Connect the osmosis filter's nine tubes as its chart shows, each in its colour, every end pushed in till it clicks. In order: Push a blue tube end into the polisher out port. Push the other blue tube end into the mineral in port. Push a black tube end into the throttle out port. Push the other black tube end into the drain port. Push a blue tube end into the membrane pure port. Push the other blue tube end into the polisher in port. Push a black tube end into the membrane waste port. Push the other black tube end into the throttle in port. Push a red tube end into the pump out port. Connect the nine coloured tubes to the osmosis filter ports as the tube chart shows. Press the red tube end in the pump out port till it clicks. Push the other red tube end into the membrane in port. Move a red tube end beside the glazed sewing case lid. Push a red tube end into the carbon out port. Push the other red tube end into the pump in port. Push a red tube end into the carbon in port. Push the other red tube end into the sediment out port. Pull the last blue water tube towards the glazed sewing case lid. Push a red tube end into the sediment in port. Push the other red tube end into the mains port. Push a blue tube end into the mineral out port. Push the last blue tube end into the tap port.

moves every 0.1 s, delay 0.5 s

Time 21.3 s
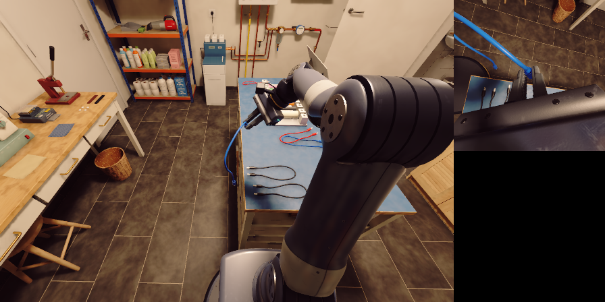C548 R517605374438578509468465588012e546534289

R457480492489512508500
R461481492490510508500
R467483493491509507500
R477488495493507505500
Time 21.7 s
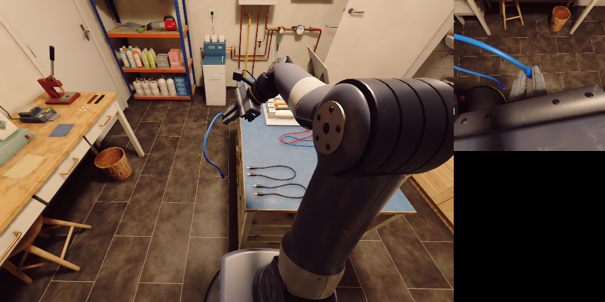C548 R497597371431572508489478597012e542532285

R486493497496504503500
hold
R499498499
hold
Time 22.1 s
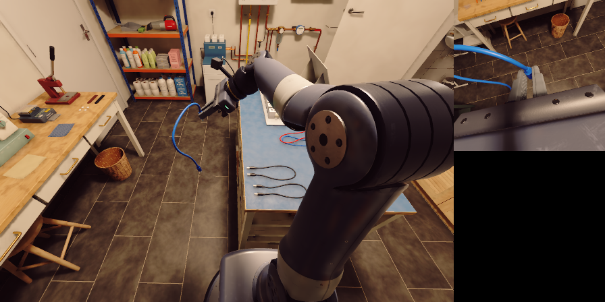C548 R479588368425565509507494600012e539532281

hold
hold
hold
R502500500
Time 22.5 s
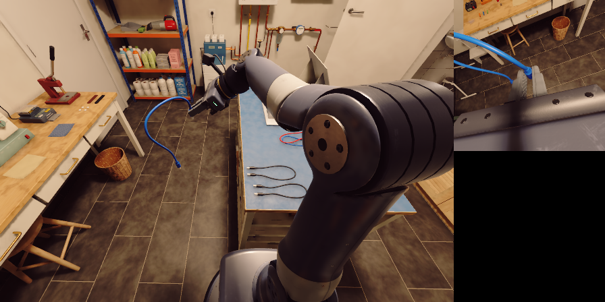C548 R474586367423563510512500599012e537531280

R503501500
hold
hold
hold
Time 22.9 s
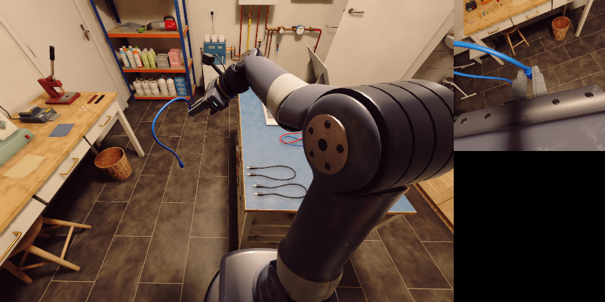C548 R474586367423563510512500599012e537531280

B499502499
B495510495
R500499499 B490524489
B484537484
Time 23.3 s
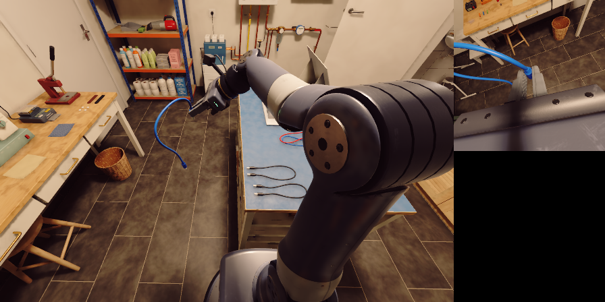C548 R474586367423563510512500599012e538531280

B480546480
B479548478
B480547478
B484539482
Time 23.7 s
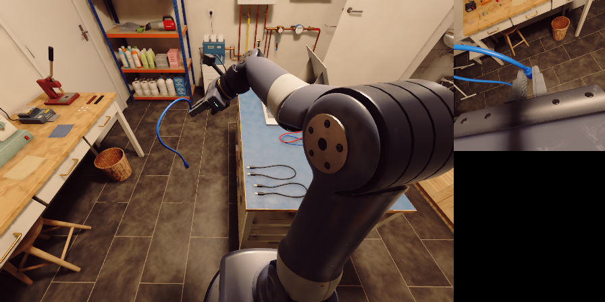C548 R474586367423563510512500599012e538531280

B489528487
B494513494
B498505496
B500505492
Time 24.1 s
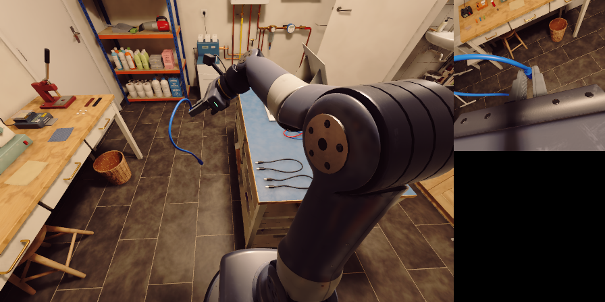C548 R474586367423563510512499599012e540531281

B501510484
B501515477
B500520470
B500525463
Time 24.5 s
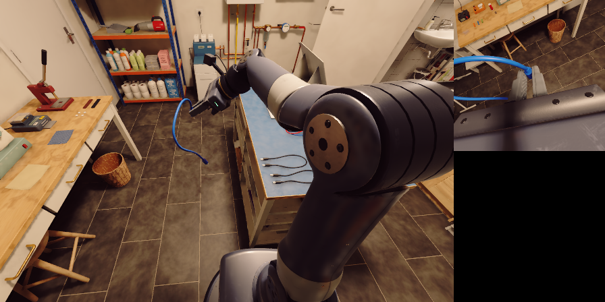C548 R475586367423563510512499599012e538531280

B501530456
B502533450
B502536445
B502541438
